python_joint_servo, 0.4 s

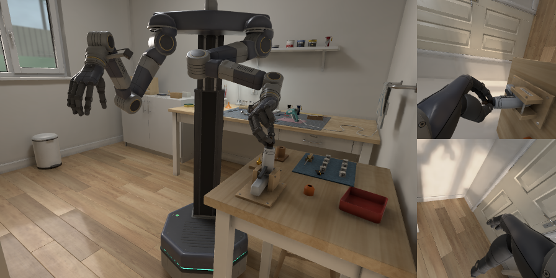R joints 57 36 -37 109 32 -98 -2, 471 -340 212, 0 0 -100, 100 0 0, 96, tips 15 -12 123, 21 106 124, 4 106 125, -13 107 122, -28 104 102. L joints -55 72 113 110 -2 -73 -145, 533 198 148, 59 31 -75, -59 79 -14, 5, tips 14 -37 123, 23 -56 124, 5 -58 125, -10 -42 57, -22 -41 52. Torso joints 627. Base. Camera 1178 46 335, -96 -3 -28, -4 100 3
right.servo_j([0.994, 0.627, -0.649, 1.910, 0.560, -1.716, -0.036])
right.gripper.move(0.096)
right.move_thumb(0.015, -0.012, 0.123)
right.move_index(0.021, 0.106, 0.124)
right.move_middle(0.004, 0.106, 0.125)
right.move_ring(-0.013, 0.107, 0.122)
right.move_little(-0.028, 0.104, 0.102)
left.servo_j([-0.954, 1.249, 1.972, 1.920, -0.043, -1.267, -2.535])
left.gripper.move(0.005)
left.move_thumb(0.014, -0.037, 0.123)
left.move_index(0.023, -0.056, 0.124)
left.move_middle(0.005, -0.058, 0.125)
left.move_ring(-0.010, -0.042, 0.057)
left.move_little(-0.022, -0.041, 0.052)
torso.move(0.627)
base.move(0.000, 0.000, 0.000)

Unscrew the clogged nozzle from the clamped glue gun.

right.servo_j([0.992, 0.624, -0.652, 1.906, 0.555, -1.711, -0.036])
left.servo_j([-1.105, 1.366, 2.051, 1.901, -0.030, -0.783, -2.430])
left.gripper.move(0.000)
left.move_thumb(0.021, -0.068, 0.108)
left.move_index(0.020, -0.042, 0.118)
left.move_middle(0.005, -0.041, 0.117)
left.move_ring(-0.010, -0.043, 0.056)
left.move_little(-0.022, -0.042, 0.051)
torso.move(0.628)
